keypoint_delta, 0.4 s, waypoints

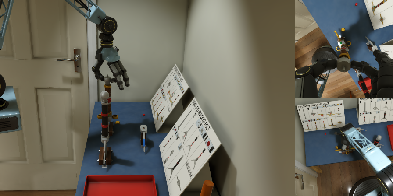R -177 509 1464, 1 100 0, 89 -1 -46, 34, tips 0 -30 157, 30 95 176, 0 27 159, -30 99 175. Camera 791, 2 37 93, 100 -4 0

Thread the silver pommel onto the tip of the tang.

R500502500531500511466500487t500508497i500500500m500486494r500500500
